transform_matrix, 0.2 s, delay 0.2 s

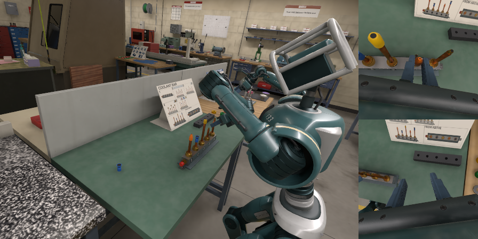R 400 -404 264, 58 21 -79, 35 -94 1, 50. L 386 -139 153, 70 -12 -70, -18 -98 -1, 16. Base. Camera 75 765 586, 46 -78 -42, -83 -54 10
right matrix: 0.737 0.351 0.577 0.400 0.283 -0.936 0.208 -0.404 0.613 0.010 -0.790 0.264; gripper: 0.050
left matrix: 0.688 -0.178 0.704 0.386 -0.128 -0.984 -0.124 -0.139 0.715 -0.005 -0.700 0.153; gripper: 0.016
base: 0.000 0.000 0.000

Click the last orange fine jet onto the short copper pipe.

left matrix: 0.688 -0.178 0.704 0.403 -0.128 -0.984 -0.124 -0.139 0.715 -0.005 -0.700 0.146; gripper: 0.000
